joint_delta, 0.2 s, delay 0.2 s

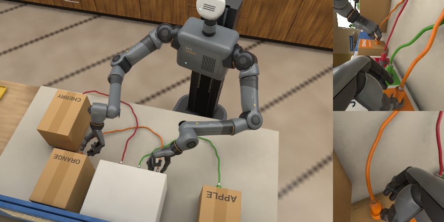R joints 50 46 -36 79 49 -67 -105, 774 -307 85, 84 -35 -42, -13 61 -78, 27, tips 14 25 123, 25 69 126, 6 68 126, -13 42 58. L joints 48 38 -43 97 45 -49 -35, 712 47 92, 68 9 -73, -19 98 -6, 29, tips 17 -24 123, 26 -70 126, 6 -68 126, -13 -42 58. Torso joints 565. Base. Camera 1124 300 1359, -48 -24 -84, -45 89 0

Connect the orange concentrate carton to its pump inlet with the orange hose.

R440592567713528396576546t503474500i502524499m500525499r500498507 L499551538627511414557549t500527500i503475499m500473499r500501507 B500500500
